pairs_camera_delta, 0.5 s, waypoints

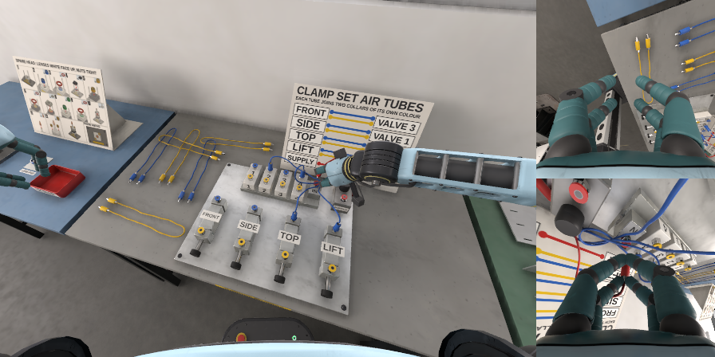R 165 -11 609, -22 8 97, -91 33 -23, 0, tips 19 -5 131, 19 6 132, -19 6 133, -19 -10 133. L -552 -8 484, 12 67 73, 55 -66 51, 25, tips 19 20 131, 19 -20 131, -19 -20 131, -19 20 131. Base. Head -1 52. Camera 611, 0 -62 -79

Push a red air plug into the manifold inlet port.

R: position x=+0 y=+1 z=+2 thumb thumb_x=+0 thumb_y=+14 thumb_z=-8 index index_x=+0 index_y=-23 index_z=-13 middle middle_x=+0 middle_y=-24 middle_z=-14 ring ring_x=+0 ring_y=+25 ring_z=-13 | L: position x=+0 y=+0 z=+1 rotation rx=-0.2 ry=+0.3 rz=+0.8 thumb thumb_x=+0 thumb_y=+0 thumb_z=+0 index index_x=+0 index_y=+0 index_z=+1 middle middle_x=+0 middle_y=+0 middle_z=+1 ring ring_x=+0 ring_y=+0 ring_z=+1 | base forward=+1 left=+0 turn_left=+0.0
